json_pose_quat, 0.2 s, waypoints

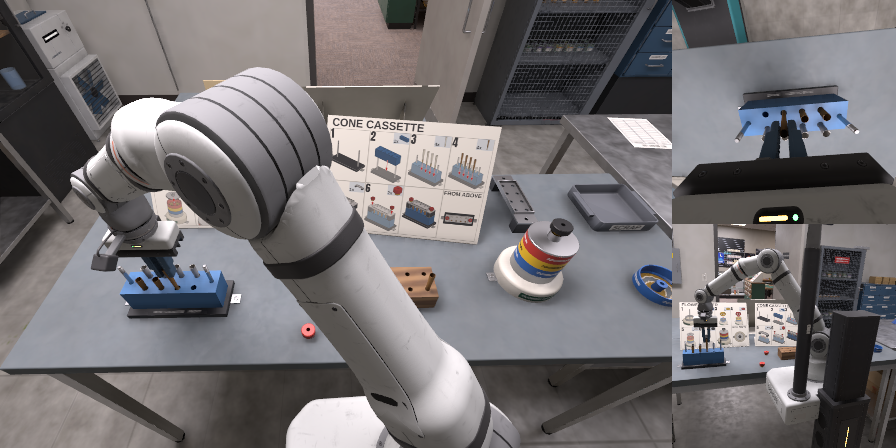R 398 459 143, 0 0 -100, 4 100 0, 10. Base. Camera 3 145 684, 68 -4 -73, -6 -100 0
{"arm": {"position": [0.398, 0.459, 0.143], "rotation": [0.001, 0.021, 1.000, 0.000], "gripper": 0.010}, "base": [0.000, 0.000, 0.000]}

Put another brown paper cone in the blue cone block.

{"arm": {"position": [0.398, 0.459, 0.116], "rotation": [-0.001, 0.019, 1.000, -0.001], "gripper": 0.008}, "base": [0.000, 0.000, -0.001]}
